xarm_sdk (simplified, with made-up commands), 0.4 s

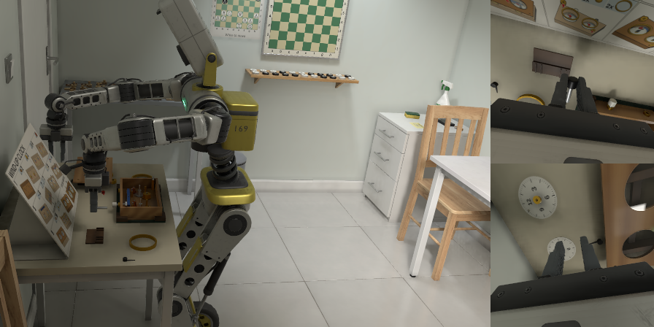R 543 -238 81, 0 0 -100, -100 0 0, 28. L 394 170 83, 0 0 -100, 0 -100 0, 16. Base. Camera 330 1680 854, -24 -90 -37, -97 21 11
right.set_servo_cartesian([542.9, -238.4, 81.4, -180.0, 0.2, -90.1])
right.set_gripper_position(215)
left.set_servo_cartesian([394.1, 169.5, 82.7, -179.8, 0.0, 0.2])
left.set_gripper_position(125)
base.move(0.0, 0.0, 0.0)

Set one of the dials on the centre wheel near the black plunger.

right.set_servo_cartesian([589.8, -307.6, 52.3, -179.9, 0.1, -90.2])
left.set_servo_cartesian([383.2, 73.6, 86.5, -180.0, 0.0, 0.2])
left.set_gripper_position(1)
base.move(-0.2, 0.0, 0.0)
